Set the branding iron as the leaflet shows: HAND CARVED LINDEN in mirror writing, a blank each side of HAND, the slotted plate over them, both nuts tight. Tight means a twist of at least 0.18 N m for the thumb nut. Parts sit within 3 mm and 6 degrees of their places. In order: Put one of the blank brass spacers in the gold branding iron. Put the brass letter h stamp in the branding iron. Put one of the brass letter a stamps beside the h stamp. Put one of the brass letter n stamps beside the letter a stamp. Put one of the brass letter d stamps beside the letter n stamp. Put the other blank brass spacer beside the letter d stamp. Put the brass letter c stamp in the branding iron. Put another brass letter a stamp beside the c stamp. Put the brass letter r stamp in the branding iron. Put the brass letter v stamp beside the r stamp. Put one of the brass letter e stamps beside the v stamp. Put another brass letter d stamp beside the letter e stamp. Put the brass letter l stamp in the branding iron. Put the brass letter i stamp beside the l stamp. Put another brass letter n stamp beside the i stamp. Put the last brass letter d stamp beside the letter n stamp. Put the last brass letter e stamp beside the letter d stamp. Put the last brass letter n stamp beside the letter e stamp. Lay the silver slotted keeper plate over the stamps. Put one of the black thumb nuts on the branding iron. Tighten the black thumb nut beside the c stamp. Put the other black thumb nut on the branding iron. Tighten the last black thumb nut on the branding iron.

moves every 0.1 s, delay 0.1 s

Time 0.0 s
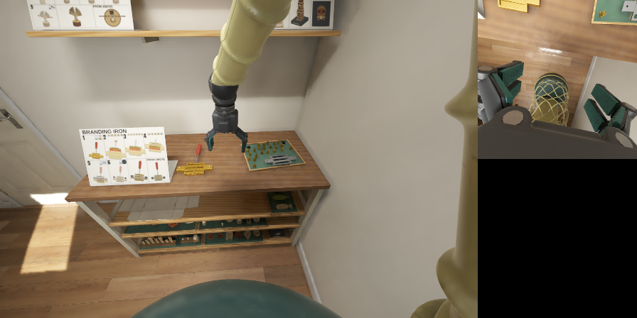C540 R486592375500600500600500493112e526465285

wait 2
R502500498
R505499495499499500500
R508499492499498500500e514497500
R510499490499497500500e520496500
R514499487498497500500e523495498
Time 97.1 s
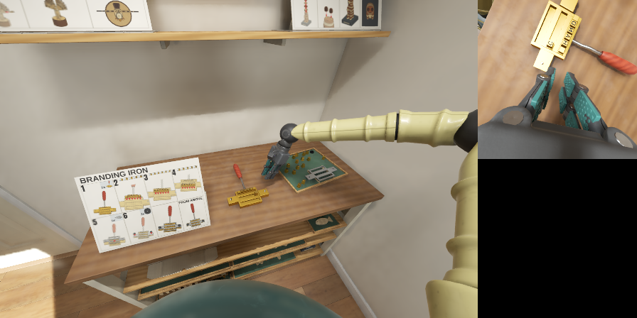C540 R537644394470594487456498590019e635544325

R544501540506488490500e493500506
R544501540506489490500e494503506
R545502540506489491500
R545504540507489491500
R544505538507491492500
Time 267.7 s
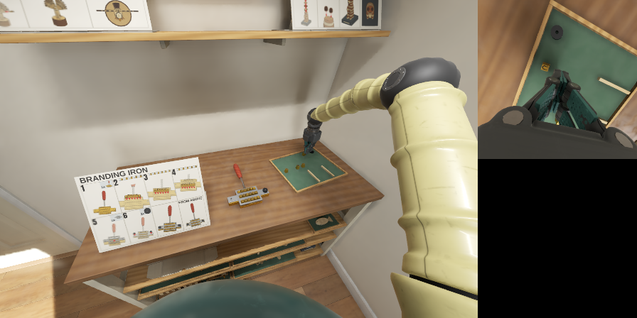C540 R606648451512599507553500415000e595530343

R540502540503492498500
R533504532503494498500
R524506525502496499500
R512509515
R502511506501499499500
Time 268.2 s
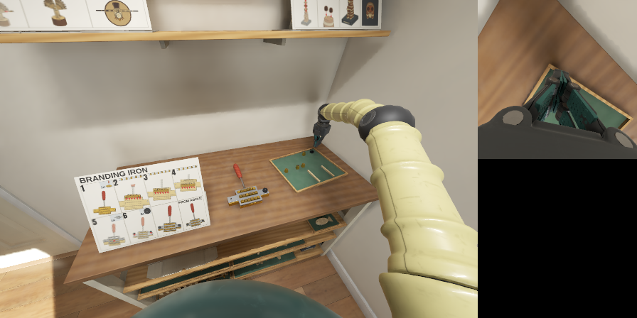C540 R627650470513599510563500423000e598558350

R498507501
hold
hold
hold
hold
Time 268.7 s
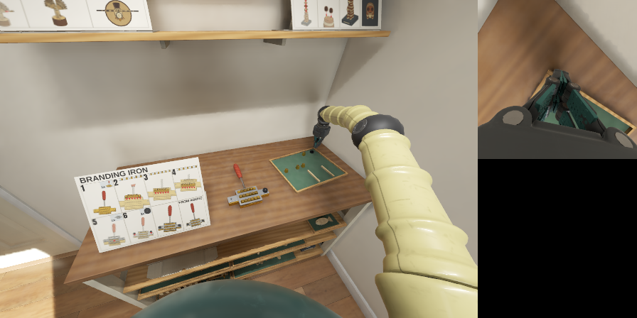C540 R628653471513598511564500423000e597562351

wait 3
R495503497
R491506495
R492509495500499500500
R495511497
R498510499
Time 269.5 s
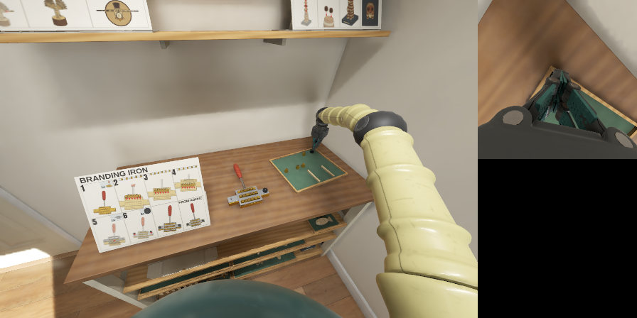C540 R625656470513598511564500424000e598560351

R499508500
hold
hold
hold
hold
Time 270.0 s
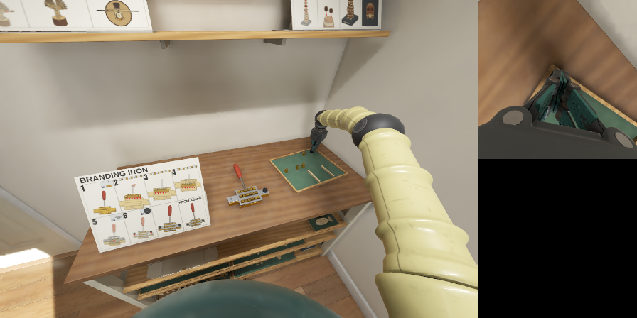C540 R625659469513598511565500424000e597561351

hold
R499501500
R500502500
hold
R499502498
R497503496
R497503495
R498503496
hold
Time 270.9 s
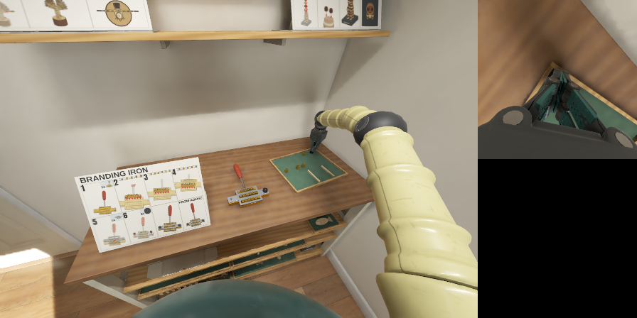C540 R624659468513598511565500424000e598559351

hold
R500493500500498500500
R500486499500494500500
R499483499498483501500
R499487499497472503500
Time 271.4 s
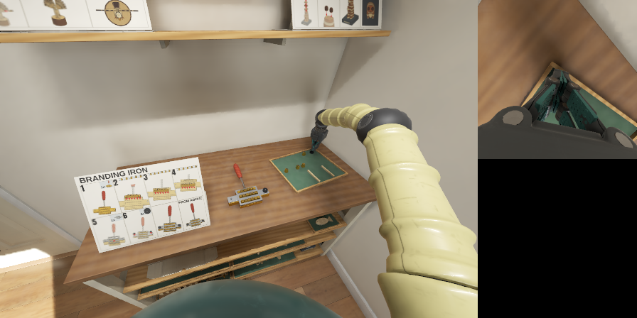C540 R624656468513598512568500426000e598556350

R498491500496467503500
R498493499495467502538
R496495498495467502500
R494495497496467501500
R493497497496466500500
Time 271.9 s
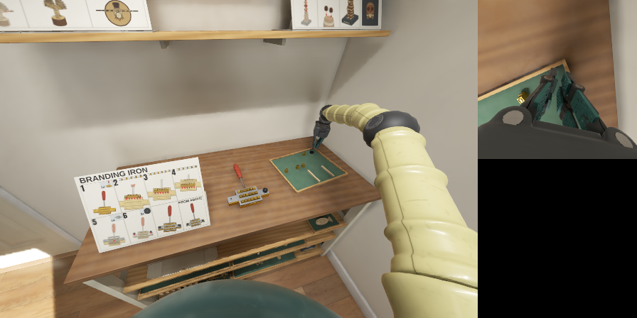C540 R623651467502600508597500475022e603559349

R492499497495467500500
R491502497495468499500
R491504497496471499500
R494506497498482499500
R497509498499494500500
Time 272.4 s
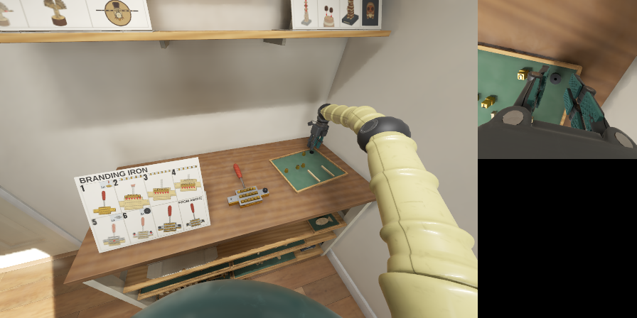C540 R619652466500600501594500535038e601564350

hold
R500503500
hold
hold
hold
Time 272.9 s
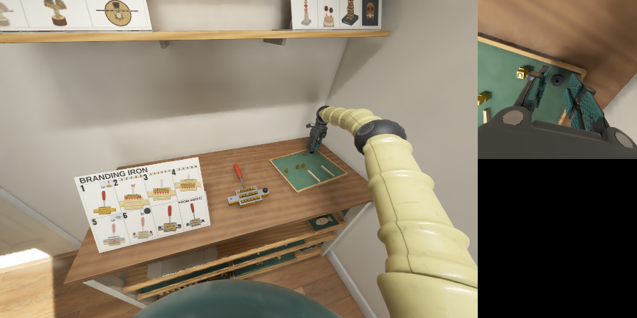C540 R619654466500600500592500540038e601566351

hold
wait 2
R501504498
R503509496
R502513496
R501513499
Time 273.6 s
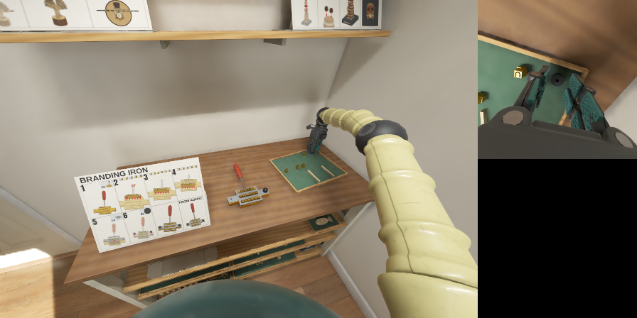C540 R620657464500600500592500540038e602566350

R499510500
R499507500
hold
R500500499500500500474
R499499500
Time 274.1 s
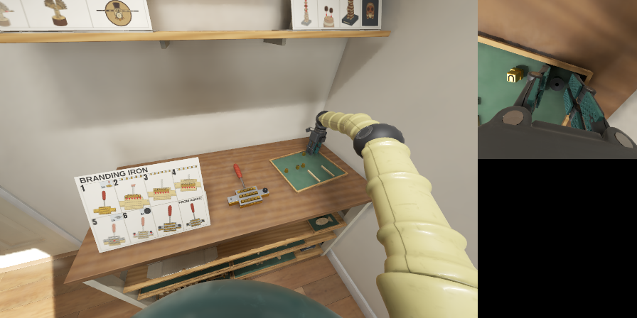C540 R620661464500600500592500540038e601569351

hold
hold
R500498500
R500490500e504495498
R498480498500499499500e507484495
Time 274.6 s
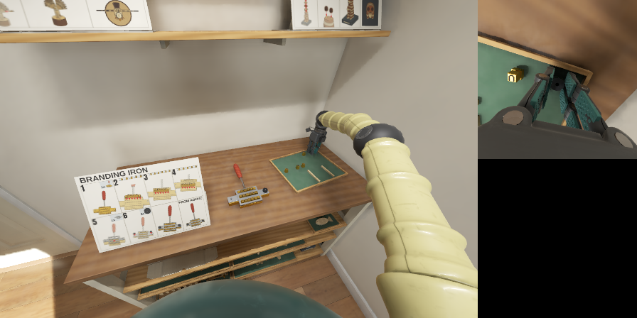C540 R620661464500600500592500540023e601569351

R488473490500493499500e511464490
R475473480500485500500e514450486
R462478471500477501500e516445481
R453487463499471501500e515450478
R451493461499467500500e512459481
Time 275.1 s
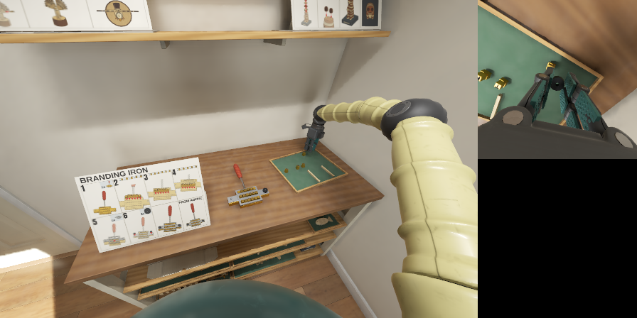C540 R607649455500600501578499562023e608549344

R452496463499464500500e510468483
R454498464499463501500e509477486
R456498466499464501500e508482488
R458499467499464500500e506487491
R460500469499464500500
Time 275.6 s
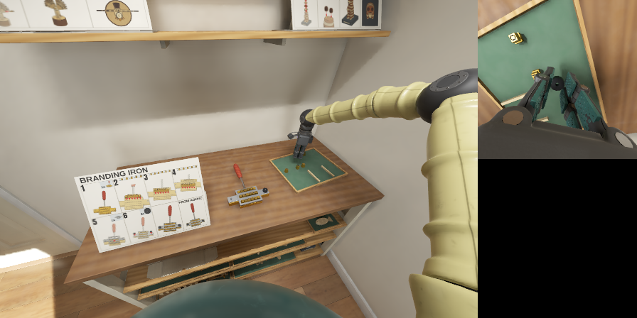C540 R583647436501600501523499597023e613531335

R460500470499463500500
R462500471499463501500
R462500471499464501500
R463500471499464500500e503498497
R463500471499464500500e503500498
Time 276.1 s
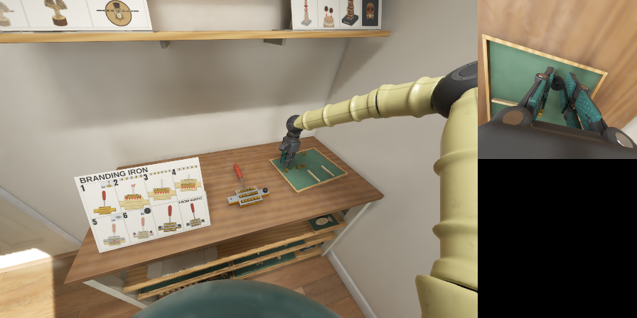C540 R562647419500600501456500590023e614526332

R463500471499464500500e501500499
R463500472500464500500
R462500472499464501500
R462500471499464501500
R462500470499465500500e495501504
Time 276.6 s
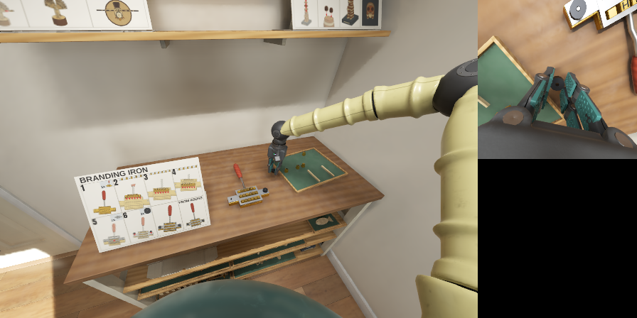C540 R542647404500600500409500541023e614525332

R461500469500465500500e493502505
R460500469500464500500e491502506
R457499468499464500500
R455500466499465500500
R453500464499465501500
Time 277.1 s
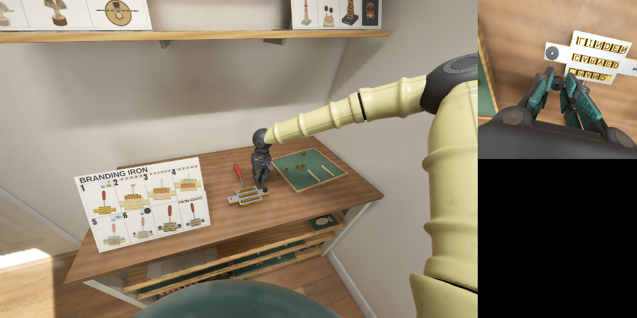C540 R520647387501600500403501475023e608525335

R452500463500466501500e478503512
R454500464500470501500e476503512
R458501467499475500500e474502512
R465502473499482500500e476502510
R473503479500488501500e480501507
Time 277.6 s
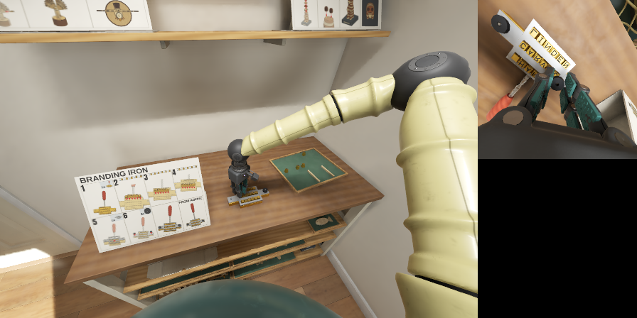C540 R496648368501600500431501427023e595525341

R485507488500493501500e488505506
R495509496
R500507500
hold
hold
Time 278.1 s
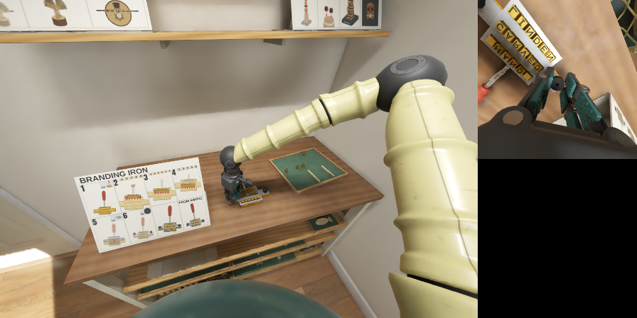C540 R490651363500600500438500421023e589527344

hold
hold
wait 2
R496500506497500502500
R493501512493500505500
R495503510491500506500
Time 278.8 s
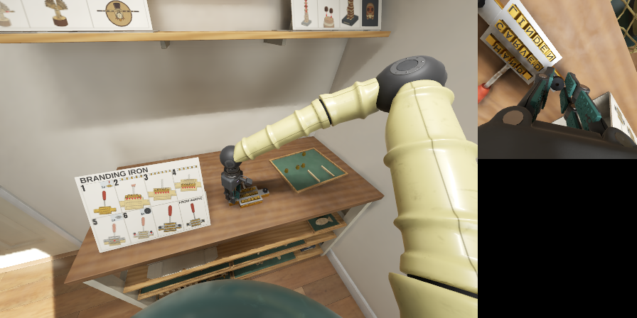C540 R490651364499600499438498422023e590528344

R499504504492500507500
R500503501495501505500
R500503500497500503500
R500503500
R500503500
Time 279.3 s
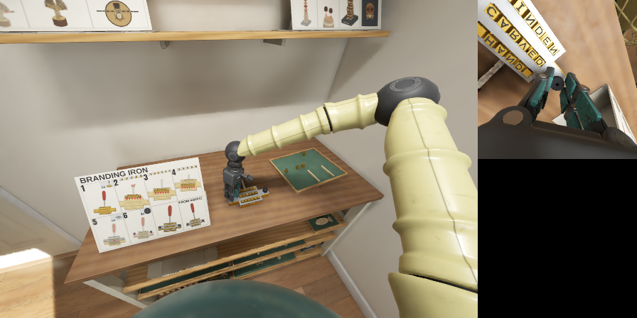C540 R489653367489599487439483423023e596538346

R499501499
R498500497501500499500
R498500497505500496500
R498501498508500493500
R497501498509500493500e476481500
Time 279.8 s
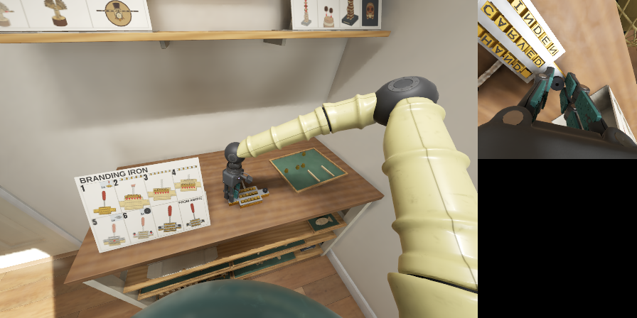C540 R488654366491599489438486422023e594536346

R498501498508500494500
R499501499
R499502500501500499500
hold
hold
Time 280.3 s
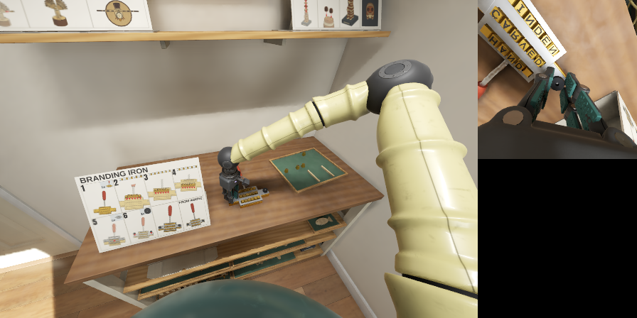C540 R488655366500600500438500422023e585529346

hold
R499500500500522500500
R499500500500545500500e490487497
R499500500501553500500
R499500500501553500500e485483495
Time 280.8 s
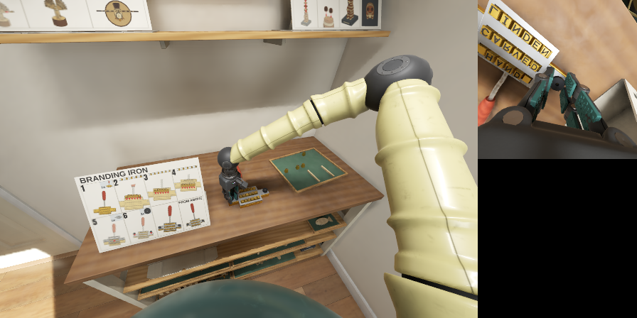C540 R488655366500600500416500446023e583526345

R499500500500553500500
R499500500500553500500e481481494
R499500500501554499500
R499500500501555499500e476478492
R499500500500556500500
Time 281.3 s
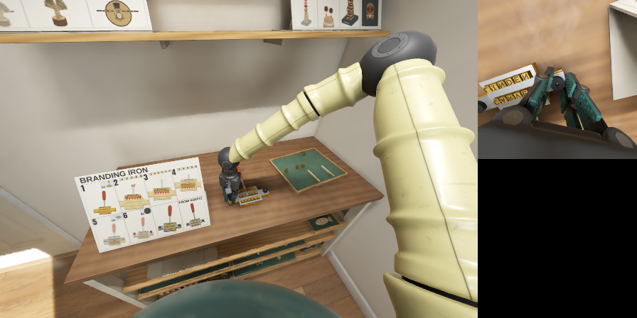C540 R488655366500600500409500542023e573516342

R499500500500556500500
R499500500500556500500
R499500500500556499500e466477487
R499500500500555499500
R499500500500556499500
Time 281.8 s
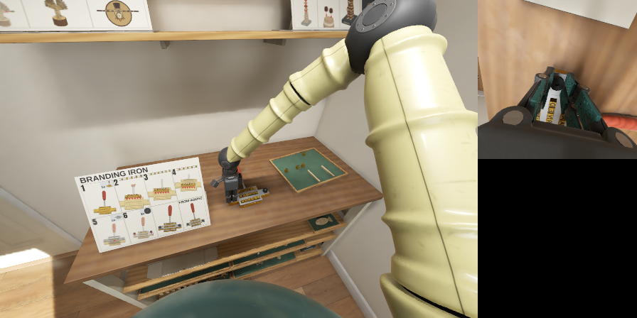C540 R488655366500600500491500600023e558504336

R499499500500556499500e461482484
R499499500501556499500
R499499499501555499500
R499499499500555500500
R499499499500555499500e464491485
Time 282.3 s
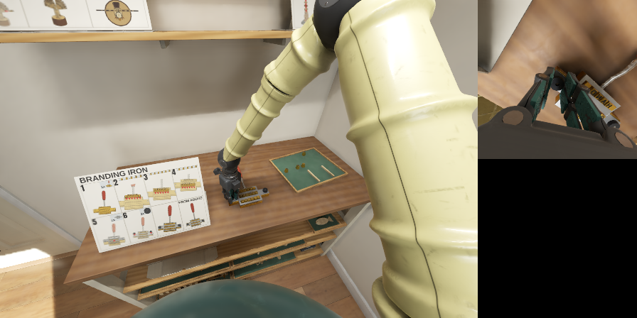C540 R488655366500600500582500557023e537494327

R499499500500556499500
R498499500500552500500
R498499500501547500500e480497490
R498499500501545499500e495499497
R499499500500545500500e501500500
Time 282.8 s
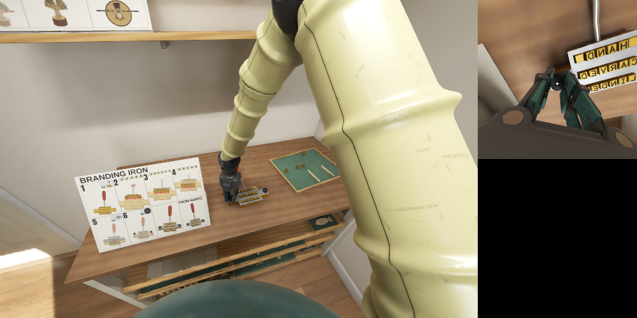C540 R488655366500600500593500462023e522491320

R499499500500544501500e501500500
R498499500500544501500e503500501
R498499500500544500500e503500502
R498499500500538500515e500500500
R498499500500522501508
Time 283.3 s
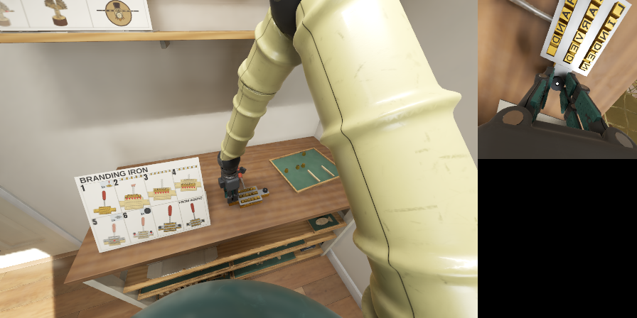C540 R488655366501600500533499406023e521491320

hold
hold
R501501500500492500500
R500500499500471500500
R500500499500451500500e530505514
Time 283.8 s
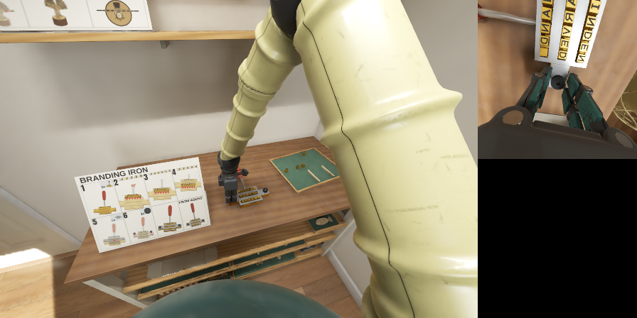C540 R488655366500600500518500402031e522491320

R501500500500443500500
R501500501500442500500e539510517
R500500500500443500500
R499500500500443500500e540515518
R500500500500443500500
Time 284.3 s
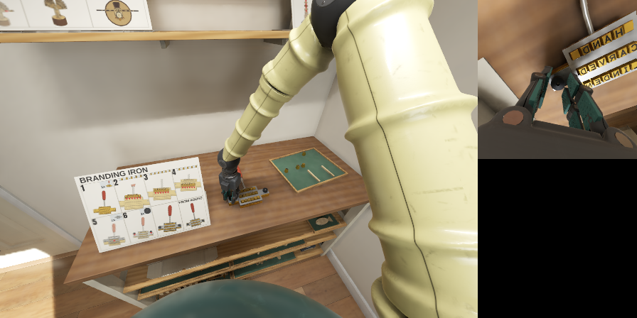C540 R488655366500600500593500463031e540495329

R500501500500443500500e540520517
R500501499500442500500
R500500499500442500500e537524515
R500500500500443500500
R500500500499443500500e532524512
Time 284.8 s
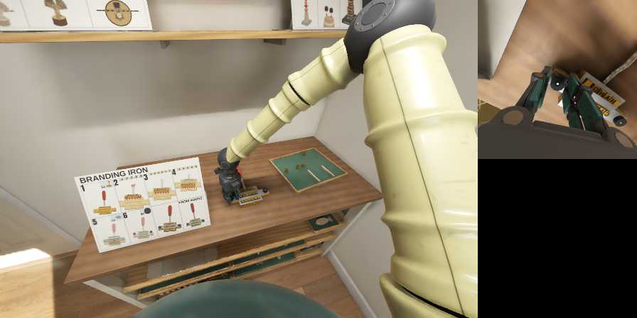C540 R488655366500600500575500566031e562506337

R499500500499444500500e529525511
R499500500500445500500e525524510
R500501500500446500500
R500501499500447500500e519520507
R500500499500447500500
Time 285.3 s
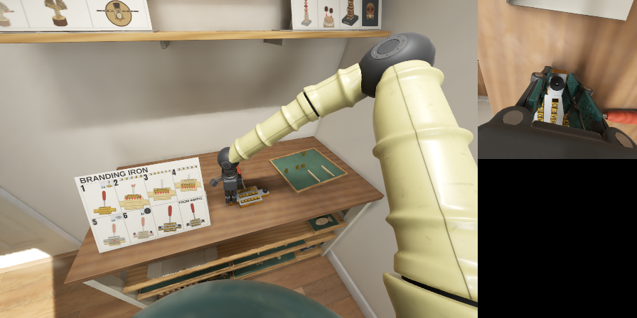C540 R488655366500600500481500598031e576519343

R500500500500448500500e517518505
R500500500500448500500
R500500500500448500500e514517504
R499500499499447500500
R499500500499447500500e512515503
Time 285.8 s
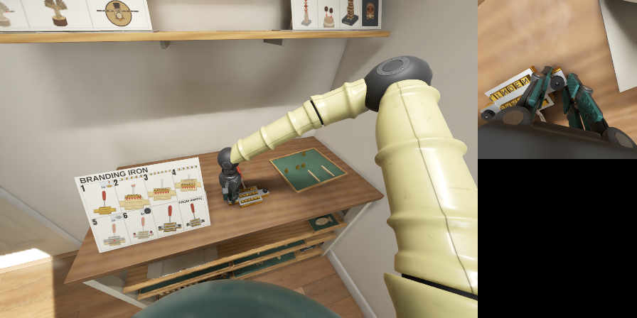C540 R488655366500600500407500538031e585528346

R500500500500447500500
R500500500500448500500e510515503
R500500499500448500500
R500501500499447501500e509514502
R500500500499450500481e508513502
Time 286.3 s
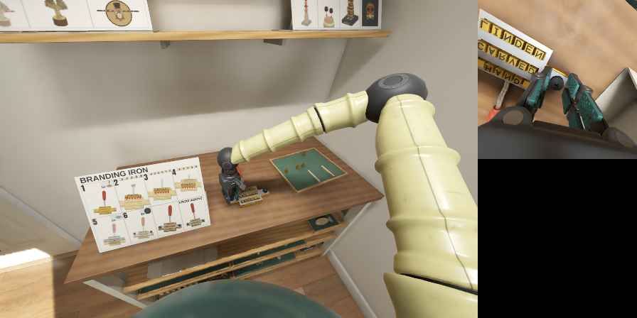C540 R488655366500600500418500443031e590536347

R499500500500467500500
hold
R499500500500498500500
hold
hold
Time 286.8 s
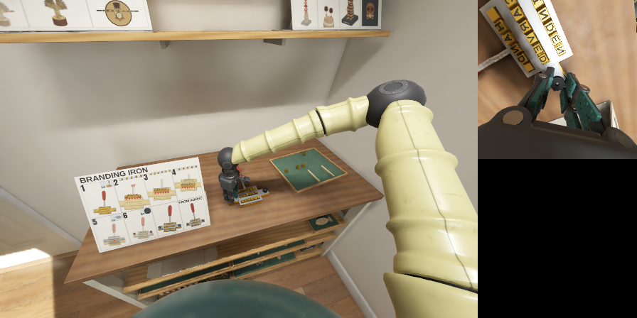C540 R488655366500600500455500411022e592539348

R499500500500523500500e499495499
R499500500501544500500
R499500500501552500500e493488498
R499500500500553500500
R499500500500553500500e491488498
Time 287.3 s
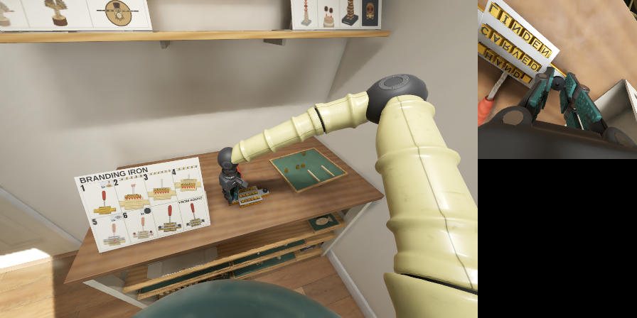C540 R488655366500600500417500445022e590536347

R499500499501553500500e491486497
R499500500501552500500
R499500500500552500500e488485497
R499500500500552500500e489487497
R499500500500552500500
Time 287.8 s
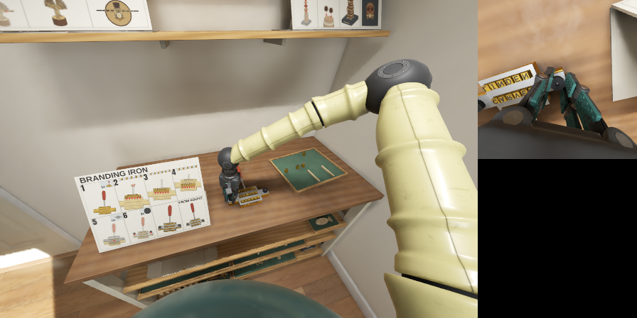C540 R488655366500600500408500540022e585528346

R499500500500552500500e485483496
R499500500500553499500e484483496
R499500500500553499500
R499500500500553500500e479480493
R499500500501554500500e479479492
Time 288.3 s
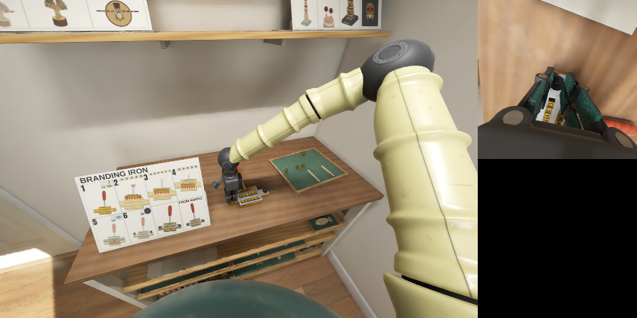C540 R488655366500600499483501598022e576519343

R499500500501556499500
R499500500500556499500e471477490
R499500500500557500500
R499500500501558500500e466477487
R499500500500558499500
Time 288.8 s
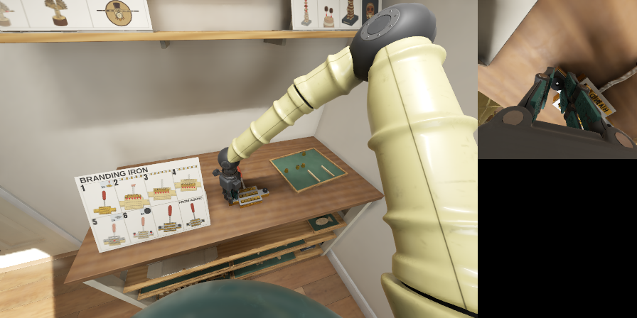C540 R488655366500600499576501565022e563507338

R499500500500557499500
R499500500501558499500e458479483
R499500500501558499500
R499500500500557500500
R499500500500557500500
